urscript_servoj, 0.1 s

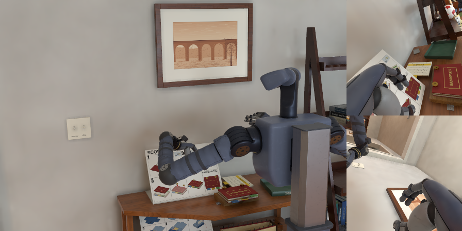R joints 37 52 -43 127 1 7 8, 496 -50 424, 84 55 -1, -44 68 59, 38, tips 15 20 125, 23 73 125, 6 73 125, -10 40 66, -21 39 60. L joints 33 56 -21 95 105 -73 -32, 509 264 235, -10 -37 -92, -58 77 -25, 38, tips 15 -20 124, 24 -73 125, 6 -73 125, -10 -40 66, -21 -39 59. Torso joints 732. Base. Camera -1315 901 886, 94 -27 -20, -28 -96 -3
servoj([0.6423, 0.9115, -0.7448, 2.2148, 0.0112, 0.1183, 0.1462]) # right
rq_move(154) # right
set_thumb([0.015, 0.020, 0.125]) # right
set_index([0.023, 0.073, 0.125]) # right
set_middle([0.006, 0.073, 0.125]) # right
set_ring([-0.010, 0.040, 0.066]) # right
set_little([-0.021, 0.039, 0.060]) # right
servoj([0.5710, 0.9797, -0.3703, 1.6620, 1.8374, -1.2789, -0.5632]) # left
rq_move(155) # left
set_thumb([0.015, -0.020, 0.124]) # left
set_index([0.024, -0.073, 0.125]) # left
set_middle([0.006, -0.073, 0.125]) # left
set_ring([-0.010, -0.040, 0.066]) # left
set_little([-0.021, -0.039, 0.059]) # left
set_torso([0.732])
set_base([0.000, 0.000, 0.0000])

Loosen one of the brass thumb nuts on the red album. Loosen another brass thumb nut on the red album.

servoj([0.5757, 0.8923, -0.7395, 2.2069, 0.0865, -0.0276, 0.2118]) # right
servoj([0.6313, 0.8974, -0.4358, 1.6302, 1.7983, -1.3356, -0.6531]) # left
rq_move(154) # left
set_ring([-0.010, -0.041, 0.066]) # left
set_little([-0.021, -0.039, 0.058]) # left
set_base([0.000, 0.000, -0.0003])
